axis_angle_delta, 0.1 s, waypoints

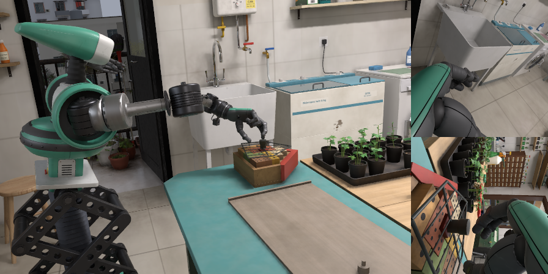R 636 -219 925, -1 -77 -64, 97 -16 17, 40, tips 15 19 124, 24 74 125, 6 74 125, -10 40 66, -21 39 60. L 323 485 1175, 76 -47 -45, -50 -87 7, 96, tips 15 12 123, 21 -106 124, 4 -106 125, -13 -107 122, -28 -104 102. Base. Camera -53 -1352 1324, 38 88 -28, 90 -42 -8

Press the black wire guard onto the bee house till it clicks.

right position: 0.3 0.1 0.2; rotation: -0.81 -0.13 -0.57 0.5; gripper: 4.4; thumb: 0.0 -0.2 0.0; index: 0.0 0.2 0.0; middle: 0.0 0.2 0.0; ring: 0.0 0.0 -0.1; little: 0.0 0.1 -0.1
left position: 0.0 0.1 0.0; rotation: -0.07 0.90 0.43 0.2
base: 0.0 0.0 0.0
